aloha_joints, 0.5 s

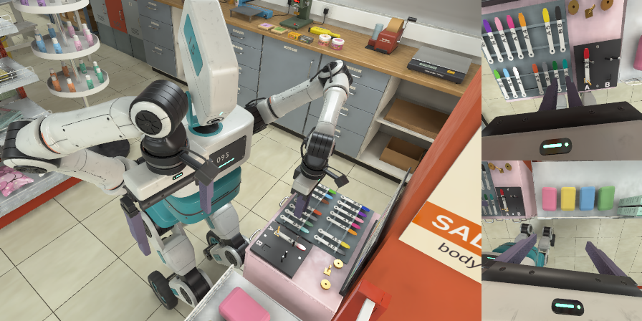R joints -9 143 46 82 -36 115 -148, 337 -284 307, 0 0 -100, 0 -100 0, 128. L joints 137 30 -117 109 -52 78 -106, 385 115 64, 0 -1 -100, 16 -99 1, 20. Torso joints 215. Base. Camera 645 -452 785, -51 54 -67, 69 72 6
[2.388, 0.517, -2.048, 1.903, -0.911, 1.362, -1.843, 0.16, -0.162, 2.498, 0.797, 1.429, -0.621, 2.003, -2.582, 1.00, 0.215, 0.000, 0.000, 0.000]

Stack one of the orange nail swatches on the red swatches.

[2.425, 0.756, -2.137, 2.087, -1.013, 1.373, -1.888, 0.16, -0.161, 2.495, 0.796, 1.435, -0.623, 1.999, -2.580, 1.00, 0.216, 0.000, 0.000, 0.000]
